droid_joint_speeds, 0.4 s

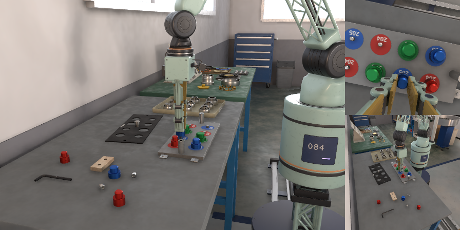R joints 53 31 122 0 28 32, 409 -497 867, 0 0 -100, 100 9 0, 23. Torso joints 37. Base. Camera 1432 -188 1218, -91 -30 -29, -31 95 -1

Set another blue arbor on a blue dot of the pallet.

[0.00, 0.04, 0.01, 0.00, -0.05, 0.00, 1.00, 0.000, 0.000, 0.000, 0.000]
